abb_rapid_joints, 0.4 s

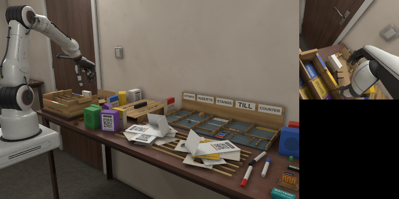R joints -28 11 104 -22 30 7, 630 298 186, 8 -5 -100, 91 41 5, 98, tips 21 7 176, 34 126 178, 9 126 178, -14 57 94, -30 56 84. Torso joints 472. Base. Camera -315 -1089 470, 74 63 -25, 64 -77 -2
MoveAbsJ [-28.4,11.2,104.1,-22.5,29.7,6.7], vmax, fine, tool0;
g_MoveTo 97.9;
Set_thumb [21.2,7.0,176.4];
Set_index [33.6,125.9,178.0];
Set_middle [9.1,126.4,177.8];
Set_ring [-13.8,56.8,93.6];
Set_little [-30.0,55.6,84.3];
Set_torso [471.6];
Set_base [0.0,0.0,0.0];

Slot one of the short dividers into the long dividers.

MoveAbsJ [-31.7,13.9,100.7,-48.9,40.8,39.0], vmax, fine, tool0;
g_MoveTo 97.8;
Set_thumb [21.4,6.3,177.0];
Set_index [33.5,126.2,177.9];
Set_middle [9.3,126.2,177.5];
Set_ring [-13.9,57.0,93.8];
Set_little [-30.0,56.0,83.9];
Set_base [0.0,-0.2,0.0];
